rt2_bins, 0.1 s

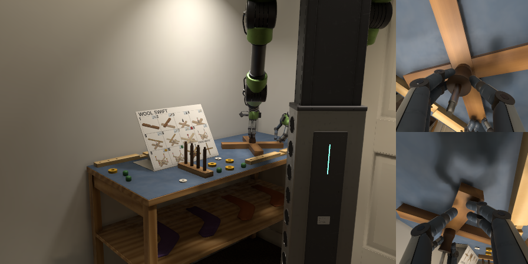R 644 -7 854, -1 42 -91, -87 -45 -19, 15, tips 0 -17 145, 12 16 147, -12 15 147. L 635 145 877, -14 5 -99, 94 -32 -15, 25, tips 0 21 146, 12 -21 147, -12 -21 147. Base. Camera -1453 491 1351, 98 -1 -21, -1 -100 0

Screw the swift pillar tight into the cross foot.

0 128 128 128 128 128 128 215 128 128 128 128 128 128 128 128 128 128 128 128 128 128 115 238 128 118 124 128 136 125 128 136 125 128 128 128
